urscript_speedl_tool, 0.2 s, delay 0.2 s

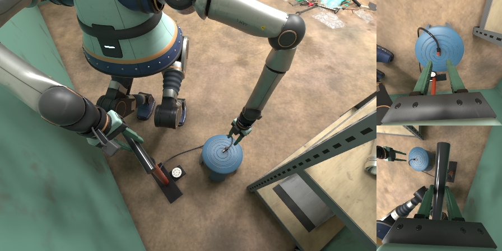R -172 475 187, 25 97 6, -78 24 -58, 27. L 192 815 338, -14 99 -10, 56 0 -83, 36. Camera 1117, -3 89 46, 100 3 0

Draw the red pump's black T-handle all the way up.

speedl(in_tool([0.021, -0.052, -0.206, 0.00, 0.00, 0.00]), a=5) # right
rq_move(254) # right
speedl(in_tool([0.000, 0.000, 0.000, 0.00, 0.00, 0.00]), a=5) # left
rq_move(141) # left
